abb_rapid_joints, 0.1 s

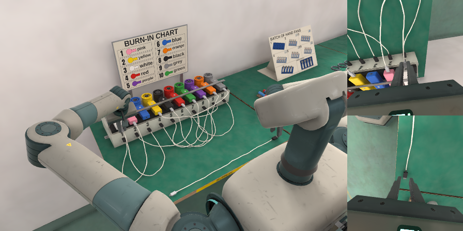R joints 110 76 -125 132 -106 90 -34, 416 -477 850, 0 -30 -96, 100 0 0, 29. L joints 104 32 -111 90 -99 65 -119, 764 185 930, 39 0 -92, 1 100 0, 12. Torso joints 643. Base. Camera -98 348 1657, 70 -36 -62, -49 -87 -5
T_ROB_R: MoveAbsJ [110.3,75.7,-124.9,131.5,-106.3,89.7,-33.5], vmax, fine, tool0;
T_ROB_R: g_MoveTo 28.9;
T_ROB_L: MoveAbsJ [104.0,31.6,-110.7,90.0,-98.7,64.5,-118.6], vmax, fine, tool0;
T_ROB_L: g_MoveTo 11.9;
Set_torso [643.5];
Set_base [0.0,0.0,0.0];

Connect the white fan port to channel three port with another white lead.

T_ROB_L: MoveAbsJ [103.9,31.5,-110.7,89.8,-98.7,64.5,-118.8], vmax, fine, tool0;
T_ROB_L: g_MoveTo 0.0;
Set_base [0.1,0.0,0.0];
